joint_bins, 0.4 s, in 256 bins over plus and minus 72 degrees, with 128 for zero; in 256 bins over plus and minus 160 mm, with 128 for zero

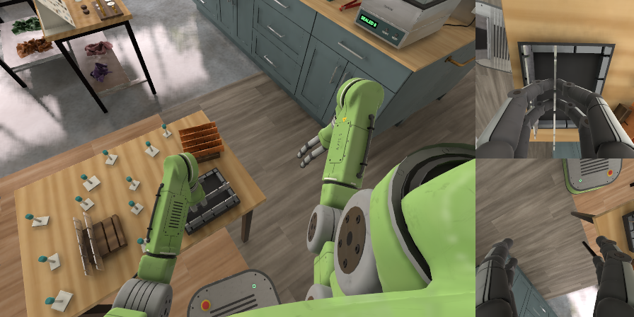R joints 36 -28 83 60 116 153 1, 384 -415 973, 0 0 -100, 19 98 0, 126, tips 18 -74 147, 18 74 147, -18 74 147, -18 -74 147. L joints -27 -6 28 81 135 127 -4, 433 15 822, 3 -2 -100, 97 25 3, 0, tips 18 6 145, 18 -6 145, -18 -6 145, -18 7 145. Torso joints 759. Base. Camera 98 -24 1592, 51 -17 -84, -32 -95 0

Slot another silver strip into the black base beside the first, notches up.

128 128 128 128 128 128 128 255 128 128 128 128 128 128 128 128 128 128 128 128 128 128 127 128 129 126 129 0 128 128 128 128 128 128 128 128 128 128 128 128 128 128 128 128
